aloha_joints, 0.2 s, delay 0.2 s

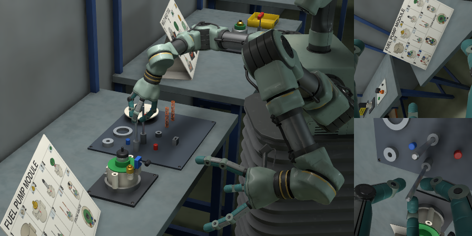R joints 78 52 -81 111 -147 101 75, 540 -273 134, 34 -4 -94, -63 73 -26, 25, tips 0 -21 147, 18 10 147, -18 10 146. L joints 135 26 108 117 40 133 36, 387 480 331, 82 -43 -37, -56 -72 -41, 142, tips 0 82 147, 71 -41 147, -71 -41 147. Torso joints 382. Base. Camera 575 1543 1062, -9 -89 -46, -100 9 2
[2.361, 0.448, 1.887, 2.040, 0.697, 2.318, 0.622, 1.00, 0.000, 0.082, 0.147, 0.071, -0.041, 0.147, -0.071, -0.041, 0.147, 1.355, 0.907, -1.405, 1.937, -2.558, 1.757, 1.312, 0.18, 0.000, -0.021, 0.147, 0.018, 0.010, 0.147, -0.018, 0.010, 0.146, 0.382, 0.000, 0.000, 0.000]

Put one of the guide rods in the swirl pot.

[2.362, 0.449, 1.886, 2.041, 0.697, 2.318, 0.622, 1.00, 0.000, 0.082, 0.147, 0.071, -0.041, 0.147, -0.071, -0.041, 0.147, 1.270, 0.899, -1.411, 1.920, -2.605, 1.686, 1.351, 0.18, 0.000, -0.021, 0.147, 0.017, 0.010, 0.146, -0.017, 0.010, 0.146, 0.382, 0.000, 0.000, 0.000]
